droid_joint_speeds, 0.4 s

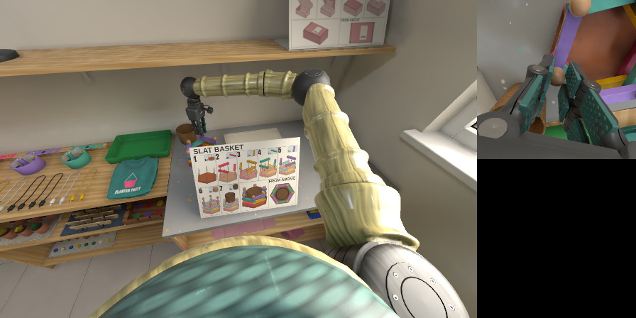R joints 100 28 75 83 -79 -81 2, 853 -73 130, 0 0 -100, -78 63 0, 17. Torso joints 588. Base. Head -20 47. Camera 126 -28 656, 64 -23 -73, -34 -94 0

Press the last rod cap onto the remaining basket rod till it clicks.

[-0.06, 0.00, -0.01, 0.00, -0.04, 0.04, 0.01, 1.00, 0.000, 0.000, 0.000, 0.000, 0.00, 0.00]
